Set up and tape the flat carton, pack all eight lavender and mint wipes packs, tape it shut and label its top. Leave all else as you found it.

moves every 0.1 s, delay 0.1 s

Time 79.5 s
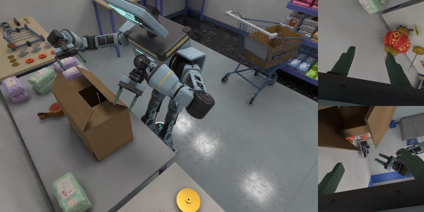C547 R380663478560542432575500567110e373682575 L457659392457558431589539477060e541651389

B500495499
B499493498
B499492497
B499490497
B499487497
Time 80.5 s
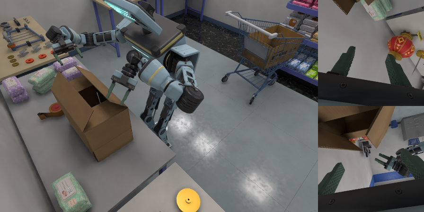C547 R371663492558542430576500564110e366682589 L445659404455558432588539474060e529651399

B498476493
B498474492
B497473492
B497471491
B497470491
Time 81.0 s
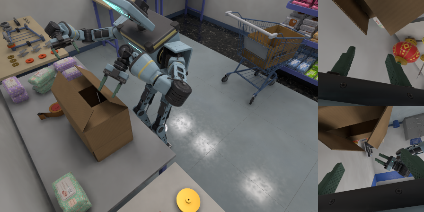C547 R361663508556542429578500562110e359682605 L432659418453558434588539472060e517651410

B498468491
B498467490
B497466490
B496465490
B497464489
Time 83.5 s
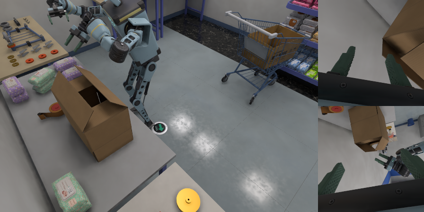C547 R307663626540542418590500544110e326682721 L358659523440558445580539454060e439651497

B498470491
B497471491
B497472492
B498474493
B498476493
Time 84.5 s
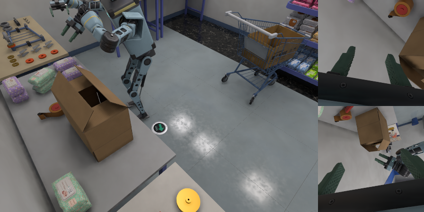C547 R297663659535542416592500539110e321682752 L342659553437558449577539449060e421651523

B499487496
B499489496
B499492497
B499494499
B500496499
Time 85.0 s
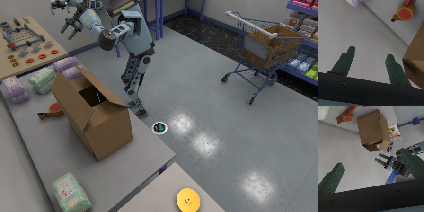C547 R296663665534542416592500538110e321682759 L339659559436558449576539449060e418651528

hold
hold
hold
hold
hold
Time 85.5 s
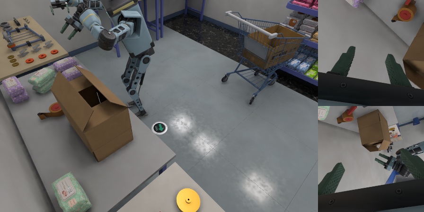C547 R295663666534542416593500538110e320682759 L339659559436558449576539448060e418651528

hold
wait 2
L493529487502500494500
L486558474505500489500
L483571467506500487500e510526495
L484568468505500487500e505521498
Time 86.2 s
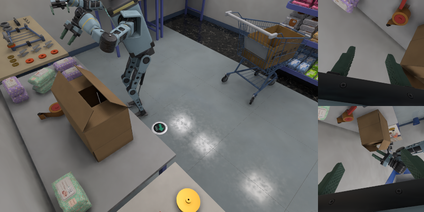C547 R295663666534542416593500538110e320682759 L335676552443567452580533450060e420659527

L485568470505500486500e499521500
L484567471505500487500e494520502
L484568470506500487500e490520503
L484568469506500487500e486520505
L484568470506501487500e481521508
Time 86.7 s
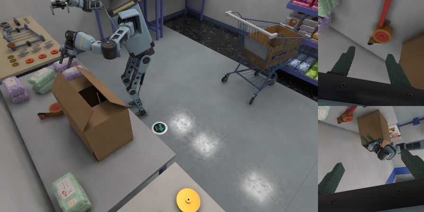C547 R295663666534542416593500538110e320682759 L325717533465585461587514453060e416670528

L484566471506501488500e476520511
L486563473506500488500
L486557474505500489500
L490540482503501492500
L496518493
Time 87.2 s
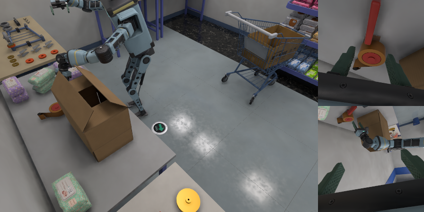C547 R295663666534542416593500538110e320682759 L318747520483594469588501453060e402681536

hold
L500499500
hold
L495512496501498500500
L488531492501497500491
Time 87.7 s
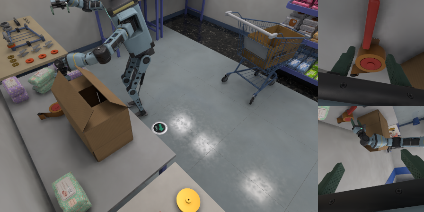C547 R295663666534542416593500538110e320682759 L318749519484594470588500453060e401682537

L486544489500497500500
L488547486500498501491
L491541487
L494532490
L496518494499500500500
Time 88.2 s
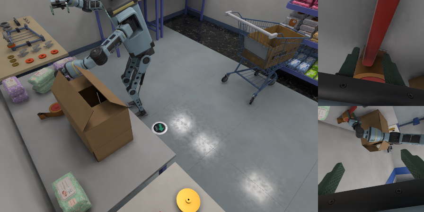C547 R295663666534542416593500538110e320682759 L312771512485594470590501457044e389694550

L498507498
hold
L501500500500500500460
L500500500500500500460
L500500500500500500460
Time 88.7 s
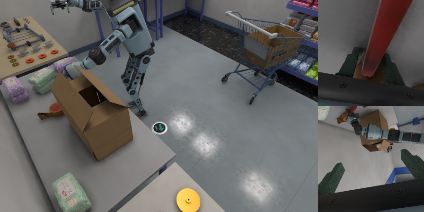C547 R295663666534542416593500538110e320682759 L311774511485594470590500457033e387695552

hold
hold
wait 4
L501499499
hold
hold
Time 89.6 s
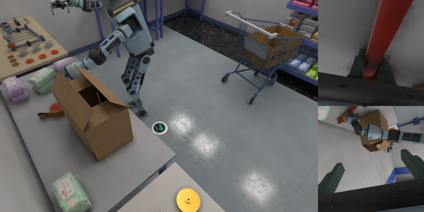C547 R295663666534542416593500538110e320682759 L311774511485594470590500456022e387695552

hold
L500486500e504490491
L500471500e510482483
L499454498e513475478
L500445501499501500500e514474478
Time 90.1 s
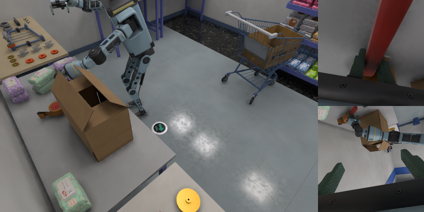C547 R295663666534542416593500538110e320682759 L311763511485594470590501457022e391688546

L500442503497506501500e518473478
L500443506496513502500e521474478
L502450511494521502500e525477479
L502454515491527503500e528480480
L502456517490529504500e528482482
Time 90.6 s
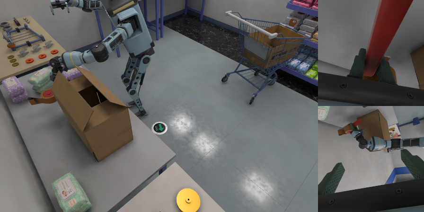C547 R295663666534542416592500538110e320682759 L312738515475592469577499436022e403675534

L502457518490530504500e526484485
L502457518488530504500e524484488
L501455518486529505500e524484490
L502456518485528505500e521486492
L502456518485527505500e520487493
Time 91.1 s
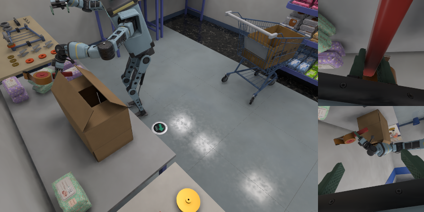C547 R295663666534542416592500538110e320682759 L313715525452583471531485406022e417667528

L502456518483526505500e518487495
L503457518482526505500e517488496
L502455518481525506500e515488497
L503458518480523506500e515489497
L503456518479522506500
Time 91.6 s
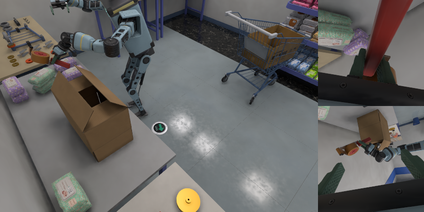C547 R295663666534542416593500538110e320682759 L315692535432569475486454412022e426660525

L503456518478522506500
L503456518477521507500
L503456518477519508500
L504456519476518508500
L504456519475517508500
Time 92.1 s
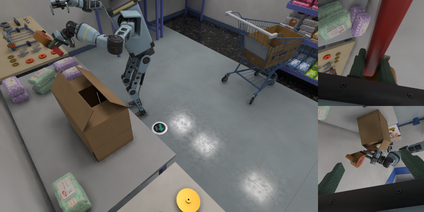C547 R295663666534542416592500538110e320682759 L316668545416550480465420451022e432656525

L504455518474516508500e509488500
L504456518474515508500
L504456518474514509500
L504456518473513510500
L504456519473512510500
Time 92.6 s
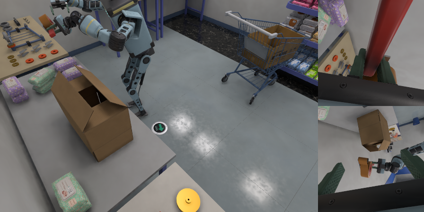C547 R295663666534542416592500538110e320682759 L319644555405528487471405508022e435650525

L504458518475510509500
L503474511485506506500
L501491504
hold
hold
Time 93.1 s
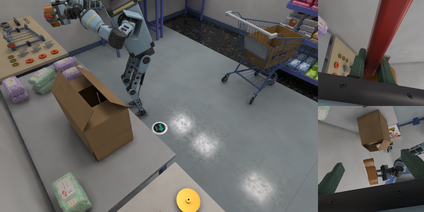C547 R295663666534542416593500538110e320682759 L320630561401515492483410539022e435648525

hold
B500502501
B500504502
B501507503
B501510504
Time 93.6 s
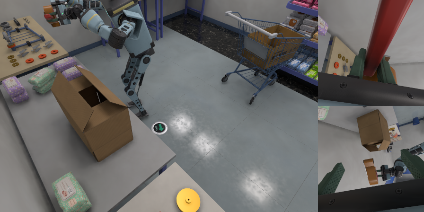C547 R296663664535542416592500538110e320682757 L321630559402515492483410539022e436648524

B501513505
B501516506
B502519507
L501499499501500501500 B502521509
B502523510
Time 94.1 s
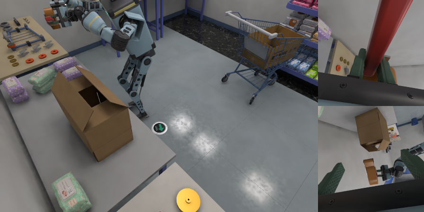C547 R299663653537542417591500540110e321682746 L326630549402515490482410539022e443648515

B502526511
B502528511
B502530512
B502532513
B503533514
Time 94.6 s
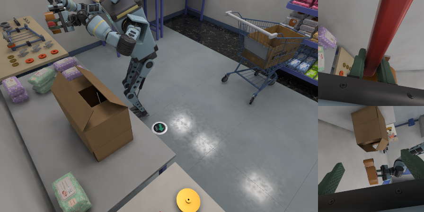C547 R304663633540542418590500544110e323682726 L336630530402515485480410538022e455648501

B503535515
B503536515
B503537515
B503538515
L500499501501500501500 B503539516
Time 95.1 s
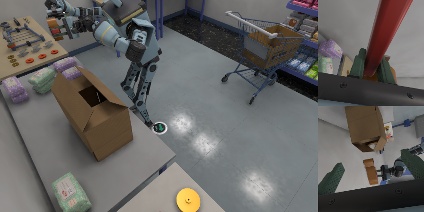C547 R314663605545542421587500550110e326682701 L352630504403515479478410536022e471648484

B503539516
B503539516
L501499500 B503539516
B503539516
B503538516
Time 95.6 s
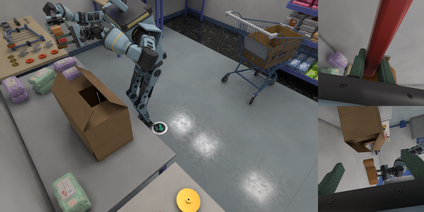C547 R324663580550542424584500555110e332682674 L368631482405515474476409535022e489648467

B502537515
L500499501501500501500 B502536515
B503535515
B503534514
B503533513
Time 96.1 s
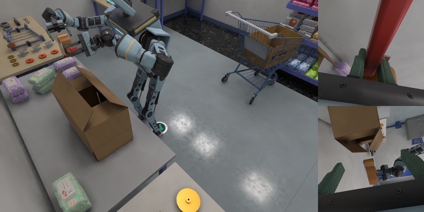C547 R336663555554542427580500560110e338682650 L386630460406514468475409534022e507648452

B502531512
B502528512
B502526511
B502524510
B502522509
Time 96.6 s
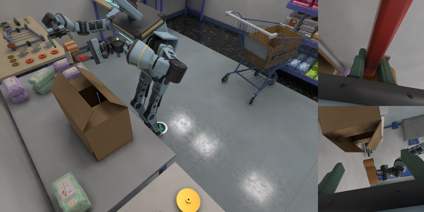C547 R347663536557542429578500563110e344682631 L401631443408515464473409532022e522648441

B502520508
B501517507
B501514506
B501512505
B501509503
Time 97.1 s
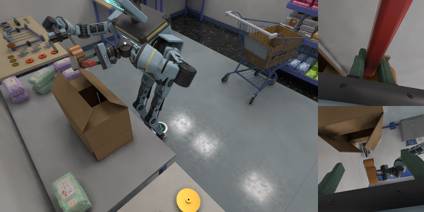C547 R354663524559542431576500565110e348682620 L410631432409515461472409531022e531648435

B501505502
B500502501
hold
hold
hold
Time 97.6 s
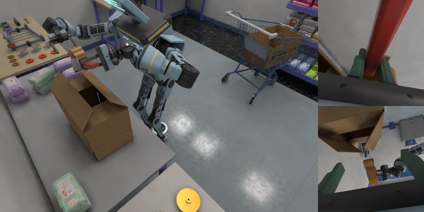C547 R355663522560542431575500566110e348682619 L412630431409515461472409531022e532648434

hold
R505499478 L498500496
R509498456 L495499494
R511498447 L494500491
R511498448 L494500491
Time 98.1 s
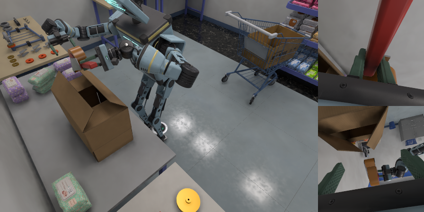C547 R358662507560542432575500566110e348681605 L410631428409515461472409531022e531648434

R511497449501501500500 L495500494
R512499451 L495500495500500501500
R515510457 L493502499
R516522466 L492507505
R511533481 L490516510
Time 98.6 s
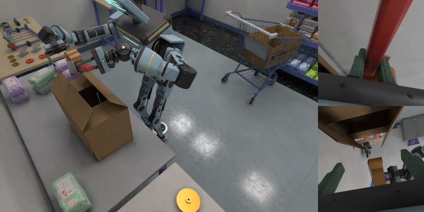C547 R364665484560542432575500566110e351681585 L407632427409514461472409532022e528649433

R504539494 L489525513
R501542500 L489532513
R500541501e503519510 L490537512
R500540500 L492543510501501501500
R499538500 L493545508e495518498
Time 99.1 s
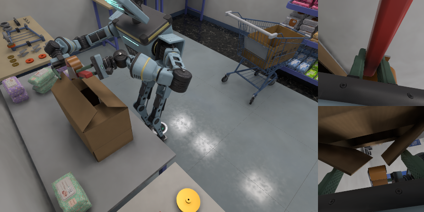C547 R366685481559541431576500565110e353691588 L401649433409514461472409532022e523656431

R500532500 L496536505
R499525501 L498525503
R500517501 L499518501
L499516500
L499515500
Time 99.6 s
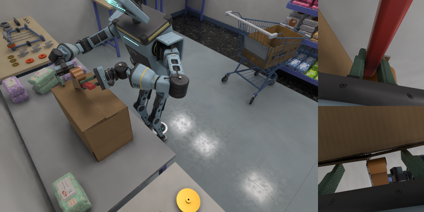C547 R367695481560540431576500565110e355696589 L399666435409514461473409532022e522663431

L501514498
L511510487
L520506476
L525503470
L525502469
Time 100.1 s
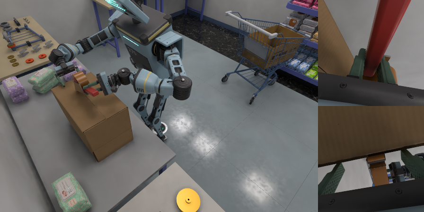C547 R367695481560541431576499565110e355696589 L405670429408512462476408529022e532665433

L525502469
L523499471497499497500
L514480482494499495500
L504459494492499493500
L496447503493500494500e491474498
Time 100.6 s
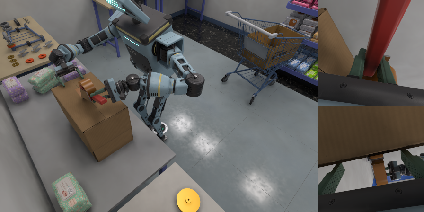C547 R367695480560541431576499565110e355696589 L416665416409515461470411535022e542661436

L493446507493500495500
L489448512492500494500
L487453514492500494500
L491471510495500496500
L497490503
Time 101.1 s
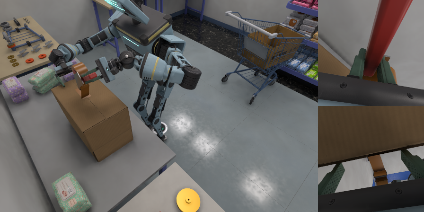C547 R367695481560541431576499565110e354696589 L411638422412521458459422547022e532648434

L500499499
hold
hold
Le499505499
Le496509498
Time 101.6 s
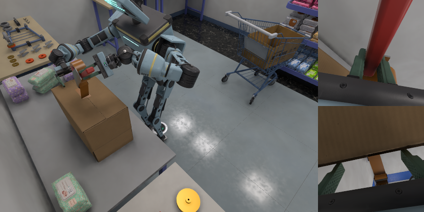C547 R367695481560541431576499565110e354696589 L411637422412521458459422548022e532649434

Le495512497
Le495513497
Le494514497
Le494514497
Le493515497
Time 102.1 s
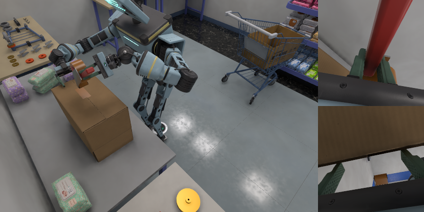C547 R367695481560541431576499565110e355696589 L411637422412521458459422548022e529656432

Le492516497
R500502501501500502500 L497496502500500501500e489511498
R504488505500500505500 L486490515496500497500e474501496
R511473511498500508500 L476480528491500494500
R525477518495500513500 L476483529491499493500
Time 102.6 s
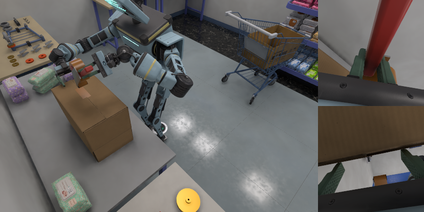C547 R368692482558543431576503565110e353694591 L407635426413523457456426551022e517658431

R538490523492500518500 L482488523494500496500
R548499525491500521500 L486493518496500497500
R553499526490500523500 L485494518496500496500
R555500527490500523500 L483494520496500496500
R555500527490500524500 L481494521495501496500
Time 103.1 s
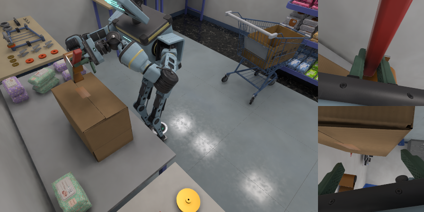C547 R391687495540550423568540561110e351693605 L397629438415526453448438559022e502651432

R543503518492499525500 L479495525494501496500
R528508504495499527500 L474495530493500495500
R513514492498498529500 L469497535492500493500
R504517486500498530500e502490467 L466498539492500492500
R501517484500498529500e503489468 L465498541491500493500
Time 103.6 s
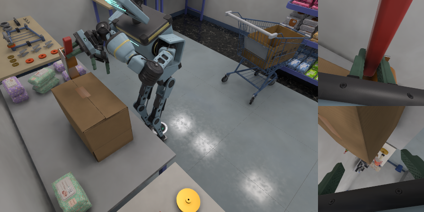C547 R408692498514555418537574556110e351690593 L383627454419529450442454567022e480641440

R500516484500498526500 L465499542491500493500
R500516486501499520500 L465505542491501492500e458481534
R499515488500499514500 L464513543490501491500
R498515491500499507500 L463521544490500491500
R498515493 L462524545490500491500
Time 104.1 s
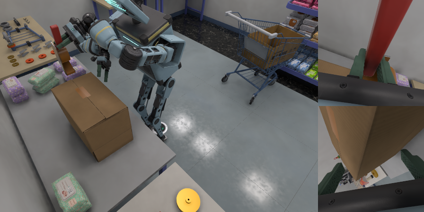C547 R408701490494557418504582557110e354690583 L361632479425532443436481574022e457633459

R498513493 L461524546490501491500
R498513493500500500500 L462524545490501491500
R498512495 L472530534492501493500
R500511497 L485539518495500496500
R500509498e500503502 L496548503
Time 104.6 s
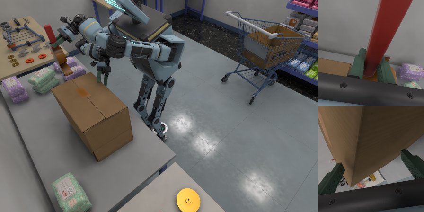C547 R406708487494557418504582557110e356694583 L344649499429533437434502575022e440637481

R500509499e500502502 L502552497
R500509500e500503502 L505542494
L506524494
L505510495
L502503497
